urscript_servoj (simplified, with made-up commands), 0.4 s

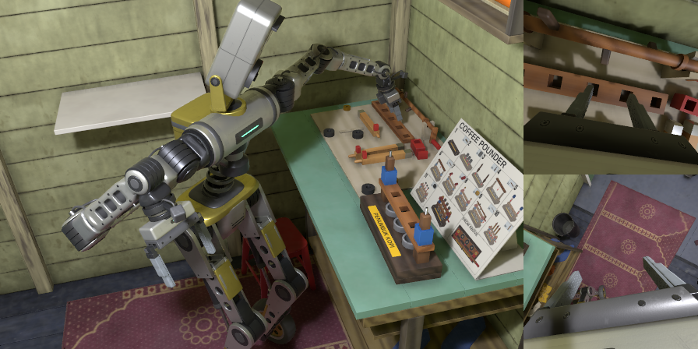R joints 150 98 -106 112 -88 108 -165, 336 -471 362, 42 0 -91, 0 -100 0, 110. L joints 84 104 -117 51 -62 46 -11, 164 808 70, 22 27 -94, 77 -64 0, 61. Torso joints 405. Base. Camera 1027 -1013 1162, -54 62 -57, 78 62 -7
right: servoj([2.6109, 1.7159, -1.8585, 1.9523, -1.5349, 1.8932, -2.8869])
right: rq_move(0)
left: servoj([1.4627, 1.8143, -2.0445, 0.8842, -1.0834, 0.8021, -0.1959])
left: rq_move(114)
set_torso([0.405])
set_base([0.000, 0.000, 0.0000])

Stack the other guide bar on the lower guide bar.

left: servoj([1.5426, 1.7339, -2.3179, 0.8079, -0.8532, 0.7003, -0.2997])
set_base([0.000, 0.000, 0.0001])
